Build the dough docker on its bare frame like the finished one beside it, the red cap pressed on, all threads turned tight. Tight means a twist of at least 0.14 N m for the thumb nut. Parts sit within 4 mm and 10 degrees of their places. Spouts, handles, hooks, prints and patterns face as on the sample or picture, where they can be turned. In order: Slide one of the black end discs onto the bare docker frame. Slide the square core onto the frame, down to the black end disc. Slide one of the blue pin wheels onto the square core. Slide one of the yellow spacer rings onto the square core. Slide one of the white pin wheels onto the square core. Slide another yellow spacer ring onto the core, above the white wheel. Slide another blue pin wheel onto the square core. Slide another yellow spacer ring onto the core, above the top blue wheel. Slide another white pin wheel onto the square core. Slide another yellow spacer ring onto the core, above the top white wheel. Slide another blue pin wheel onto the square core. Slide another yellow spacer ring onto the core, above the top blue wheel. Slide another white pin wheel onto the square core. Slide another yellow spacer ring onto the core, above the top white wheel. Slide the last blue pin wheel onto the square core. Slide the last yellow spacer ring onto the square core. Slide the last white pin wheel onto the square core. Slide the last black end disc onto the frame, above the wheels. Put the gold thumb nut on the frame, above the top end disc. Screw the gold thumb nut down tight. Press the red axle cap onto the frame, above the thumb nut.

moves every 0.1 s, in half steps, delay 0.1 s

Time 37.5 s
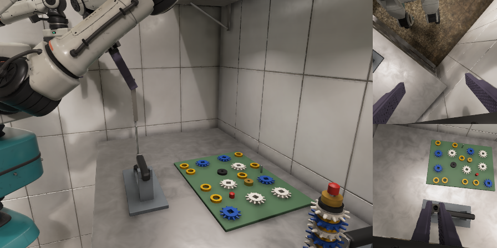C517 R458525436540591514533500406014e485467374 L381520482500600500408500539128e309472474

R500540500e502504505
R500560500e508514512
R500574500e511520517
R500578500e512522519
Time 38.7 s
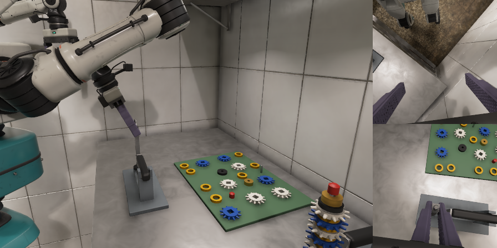C517 R458565436540591514533500406014e489479386 L381520482500600500408500539128e309472474

hold
hold
hold
R500500500
hold
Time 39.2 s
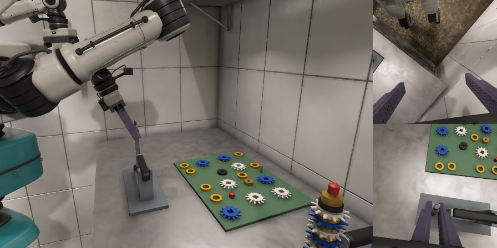C517 R457567436540591514533500406014e489480387 L381520482500600500408500539128e309472474

hold
hold
R500500500
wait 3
R500500500500500500540
R500500500500500500540
R500500500500500500540
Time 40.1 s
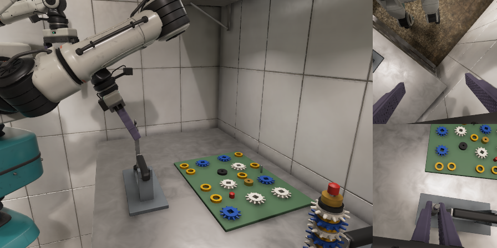C517 R457567436540591514533500406014e489480387 L381520482500600500408500539128e309472474

R500500500500500500540
R500500500500500500540
R500500500500500500522
hold
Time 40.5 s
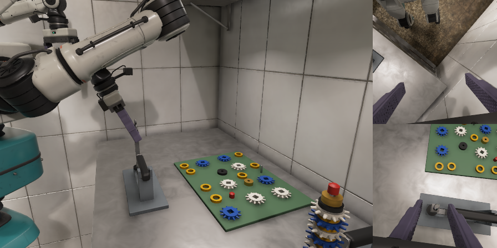C517 R457567435540591514533500406054e489480387 L381520482500600500408500539128e309472474

hold
hold
hold
R500494500
R500474500
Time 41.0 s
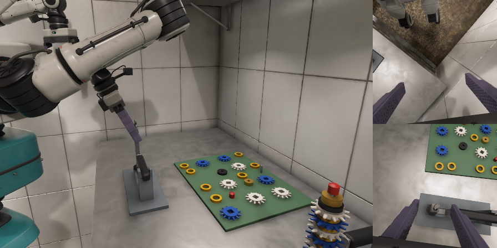C517 R457567435540591514533500406067e489480387 L381520482500600500408500539128e309472474

R504450500
R514430503
R529424509
R558450522
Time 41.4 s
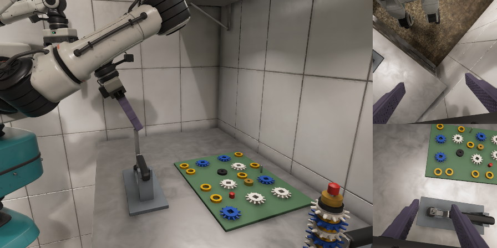C517 R460555436540591514533500406067e489477382 L381520482500600500408500539128e309472474

R584484531500502500500e518520462
R594512533
R593524532501502498500
R590534534501502498500
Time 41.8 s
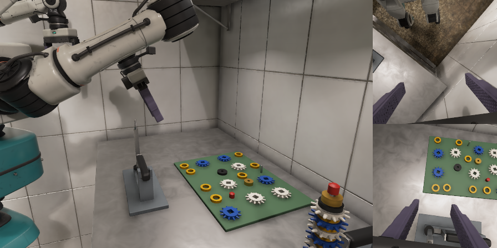C517 R477552443539591513532500405067e493481373 L381520482500600500408500539128e309472474

R590542534501502498500
R588546533501502498500
R586548532e513540505
R584550531501502498500
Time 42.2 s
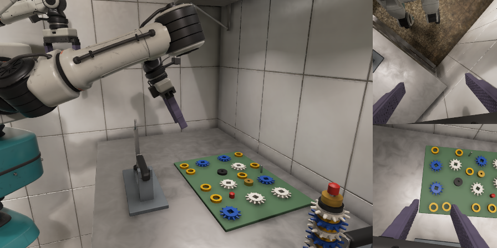C517 R495560449540591512531500405067e497488372 L381520482500600500408500539128e309472474

R584552531
R584554531503502499500
R582556531
R580558532
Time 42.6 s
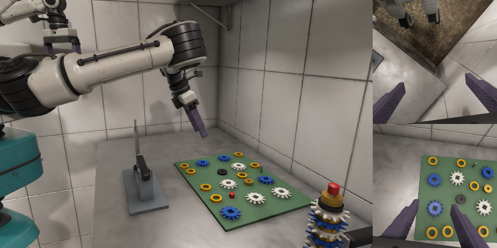C517 R516572456540591512529500404067e498495375 L381520482500600500408500539128e309472474

R578560531501500498500e500538534
R574562530501502498500
R567564525
R548554520
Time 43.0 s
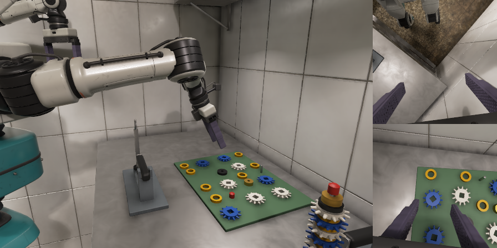C517 R533585463540591511527499404067e498503382 L381520482500600500408500539128e309472474

R529540515
R514522509
hold
hold
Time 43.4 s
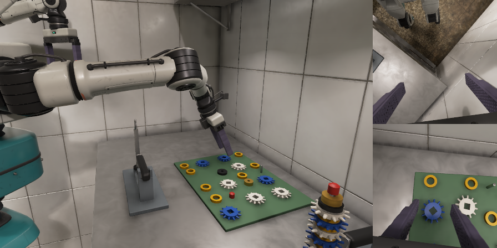C517 R539593465540591511527500404067e497508387 L381520482500600500408500539128e309472474

hold
R499518502500498500500
R499536502
R500538500500498500500
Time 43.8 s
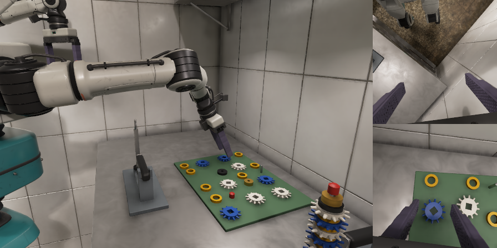C517 R539595465540591512528500404067e497509388 L381520482500600500408500539128e309472474

R500528500
R498514499
hold
R500500500
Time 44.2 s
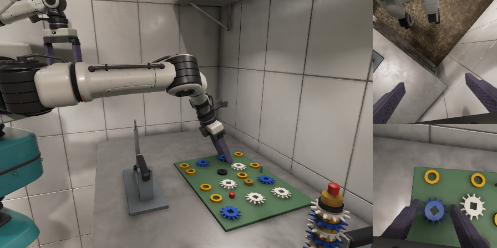C517 R538600465540591512529500404067e497511389 L381520482500600500408500539128e309472474

hold
R500500500500500500485
hold
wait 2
R500496500
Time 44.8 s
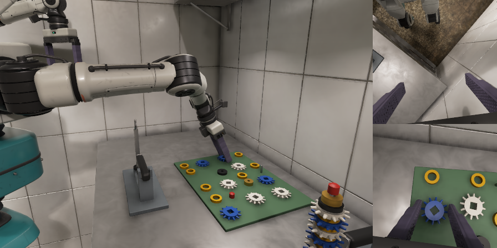C517 R539600465540591512529500404056e497511389 L381520482500600500408500539128e309472474

R498478499500502500496
R494456498500504500500
R481436489500510500500e503466486
R465424480500514500500e503456480
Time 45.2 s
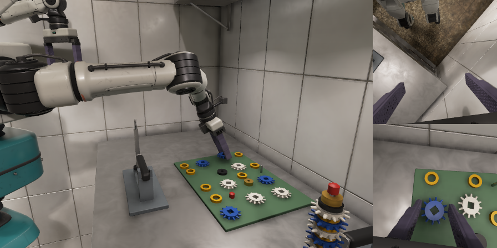C517 R538595465541591512528500404056e497509387 L381520482500600500408500539128e309472474

R450422473500518500500
R442428468499520502500
R434436465497522501500
R429442463497524501500
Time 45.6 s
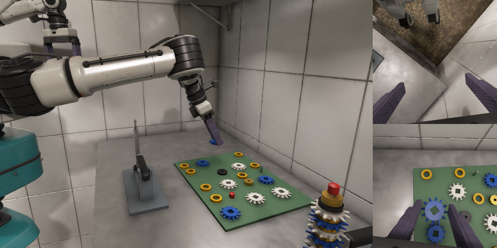C517 R528579459542591507515501401056e498501381 L381520482500600500408500539128e309472474

R425444461498524499500
R423448461499524502500e493470495
R421452460499526502500
R418454461497526501500
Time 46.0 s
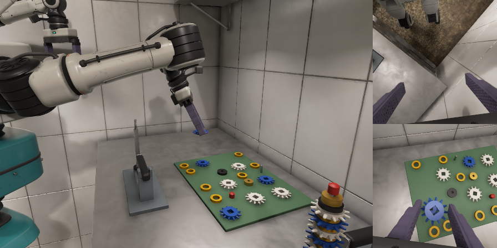C517 R512566451543590500498501400056e498495378 L381520482500600500408500539128e309472474

R418456463497526501500
R416458462497526501500
R413462463497524501500e486468516
R411464465499522502500
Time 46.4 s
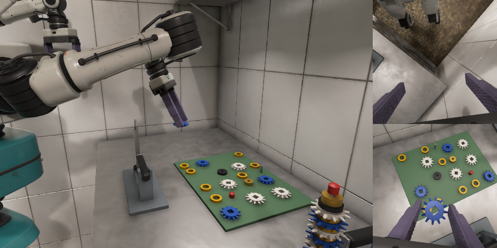C517 R494556442542590491478501402056e496489380 L381520482500600500408500539128e309472474

R410466466499522502500e477460521
R409468470497522501500e469450527
R407474476497520501500e464454534
R408482483499516502500e461456535
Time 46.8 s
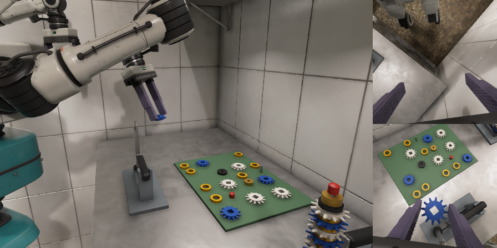C517 R475548435540590485463501407056e490480384 L381520482500600500408500539128e309472474

R428494499e460458534
R453506512499504502500e468474533
R476508512
hold
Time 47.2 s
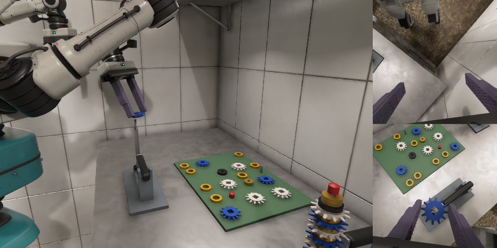C517 R459547434538590481456500410056e482472391 L381520482500600500408500539128e309472474

hold
hold
R500520500500498500500
R501540498500496500500
